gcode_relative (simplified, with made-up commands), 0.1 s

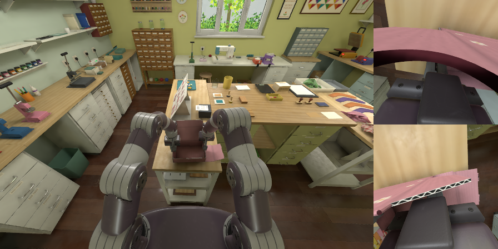R 567 -125 76, 31 -1 -95, -3 -100 0, 0. L 511 89 60, 0 0 -100, 3 -100 0, 10. Base. Camera 24 0 769, 72 0 -70, 0 -100 0

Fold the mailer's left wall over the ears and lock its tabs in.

T2 G91 G1 X0.0 Y0.0 Z0.0 A0.0 B0.0 C0.0 S3.9
